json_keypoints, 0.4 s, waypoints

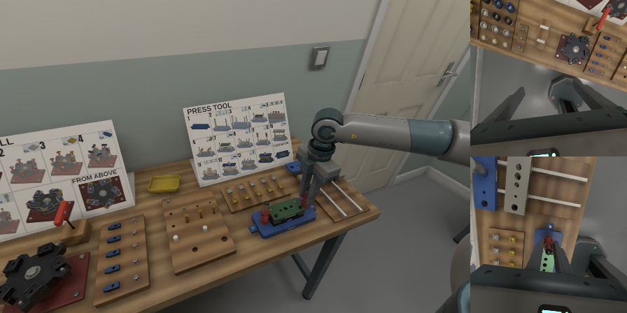R 478 -432 898, 0 0 -100, -100 2 0, 24. L 391 401 1126, 0 0 -100, 41 -91 0, 128. Base. Camera 134 -34 1420, 73 -31 -61, -39 -92 0
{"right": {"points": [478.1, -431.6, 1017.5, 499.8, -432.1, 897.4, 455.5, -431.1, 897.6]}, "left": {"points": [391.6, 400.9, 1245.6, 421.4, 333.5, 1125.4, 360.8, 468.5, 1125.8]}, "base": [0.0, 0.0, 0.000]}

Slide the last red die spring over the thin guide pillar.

{"right": {"points": [477.9, -431.5, 1010.6, 487.8, -431.6, 890.6, 467.5, -431.1, 890.6]}, "base": [0.0, -0.1, 0.000]}
